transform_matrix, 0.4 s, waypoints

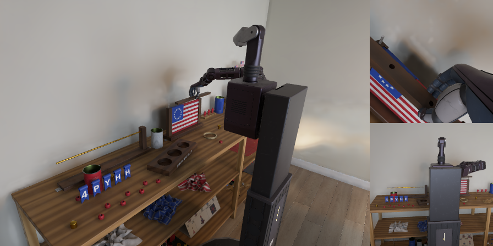R 568 -315 284, 11 0 -99, 99 8 11, 23, tips 13 22 104, 17 58 105, 4 58 105, -11 57 102, -23 55 92. Base. Camera -351 920 701, 58 -73 -37, -77 -63 3
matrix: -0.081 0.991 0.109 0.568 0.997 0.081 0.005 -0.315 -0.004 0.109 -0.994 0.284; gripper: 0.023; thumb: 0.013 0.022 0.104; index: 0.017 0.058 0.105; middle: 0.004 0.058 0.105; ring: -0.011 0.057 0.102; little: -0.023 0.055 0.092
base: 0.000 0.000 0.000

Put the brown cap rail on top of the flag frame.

matrix: -0.074 0.991 0.109 0.625 0.997 0.074 0.001 -0.313 -0.007 0.109 -0.994 0.284; gripper: 0.009; thumb: 0.012 0.038 0.100; index: 0.017 0.049 0.103; middle: 0.004 0.054 0.104; ring: -0.011 0.055 0.102
